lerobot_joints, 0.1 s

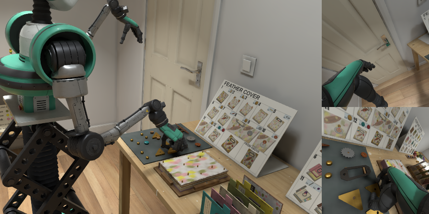R joints 3 13 -12 107 -20 -88 64, 448 -273 7, 0 1 -100, 62 -78 -1, 18, tips 17 23 107, 17 68 108, 6 43 70, -10 40 62, -21 40 56. L joints 58 30 -14 103 36 -112 20, 537 259 382, 0 0 -100, -100 0 0, 96, tips 15 12 123, 21 -106 124, 4 -106 125, -13 -107 122, -28 -104 102. Torso joints 321. Base. Camera -260 -1100 651, 56 74 -38, 81 -58 7
{"right_j1.pos": 3.3, "right_j2.pos": 13.1, "right_j3.pos": -11.8, "right_j4.pos": 106.7, "right_j5.pos": -19.8, "right_j6.pos": -87.7, "right_j7.pos": 63.6, "right_grip.pos": 18, "right_thumb_x.pos": 16.8, "right_thumb_y.pos": 23.3, "right_thumb_z.pos": 107.1, "right_index_x.pos": 17.4, "right_index_y.pos": 68.4, "right_index_z.pos": 108.0, "right_middle_x.pos": 6.2, "right_middle_y.pos": 43.5, "right_middle_z.pos": 70.2, "right_ring_x.pos": -10.0, "right_ring_y.pos": 40.2, "right_ring_z.pos": 62.1, "right_little_x.pos": -20.9, "right_little_y.pos": 39.8, "right_little_z.pos": 56.4, "left_j1.pos": 58.5, "left_j2.pos": 30.4, "left_j3.pos": -13.6, "left_j4.pos": 102.8, "left_j5.pos": 35.8, "left_j6.pos": -111.9, "left_j7.pos": 19.5, "left_grip.pos": 100, "left_thumb_x.pos": 15.0, "left_thumb_y.pos": 12.0, "left_thumb_z.pos": 123.1, "left_index_x.pos": 21.1, "left_index_y.pos": -105.7, "left_index_z.pos": 124.2, "left_middle_x.pos": 4.0, "left_middle_y.pos": -106.2, "left_middle_z.pos": 125.3, "left_ring_x.pos": -12.6, "left_ring_y.pos": -106.9, "left_ring_z.pos": 121.5, "left_little_x.pos": -28.2, "left_little_y.pos": -104.4, "left_little_z.pos": 102.2, "t1.pos": 321.3, "forward.pos": 0.0, "left.pos": 0.0, "turn_left.pos": 0.0}

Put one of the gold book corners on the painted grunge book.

{"right_j1.pos": 3.3, "right_j2.pos": 14.2, "right_j3.pos": -11.0, "right_j4.pos": 110.9, "right_j5.pos": -17.8, "right_j6.pos": -90.0, "right_j7.pos": 59.9, "right_grip.pos": 3, "right_thumb_x.pos": 17.8, "right_thumb_y.pos": 38.4, "right_thumb_z.pos": 101.7, "right_index_x.pos": 20.0, "right_index_y.pos": 53.6, "right_index_z.pos": 101.7, "right_middle_x.pos": 6.2, "right_middle_y.pos": 43.5, "right_middle_z.pos": 67.2, "right_ring_x.pos": -10.0, "right_ring_y.pos": 40.2, "right_ring_z.pos": 59.1, "right_little_x.pos": -21.0, "right_little_y.pos": 39.8, "right_little_z.pos": 55.0, "left_j1.pos": 58.5, "left_j2.pos": 30.5, "left_j3.pos": -13.6, "left_j4.pos": 102.9, "left_j5.pos": 35.8, "left_j6.pos": -111.9, "left_j7.pos": 19.6, "left_grip.pos": 100, "left_thumb_x.pos": 15.0, "left_thumb_y.pos": 12.0, "left_thumb_z.pos": 123.1, "left_index_x.pos": 21.1, "left_index_y.pos": -105.7, "left_index_z.pos": 124.2, "left_middle_x.pos": 4.0, "left_middle_y.pos": -106.2, "left_middle_z.pos": 125.3, "left_ring_x.pos": -12.6, "left_ring_y.pos": -106.9, "left_ring_z.pos": 121.5, "left_little_x.pos": -28.2, "left_little_y.pos": -104.4, "left_little_z.pos": 102.2, "t1.pos": 321.3, "forward.pos": 0.0, "left.pos": -0.1, "turn_left.pos": 0.0}
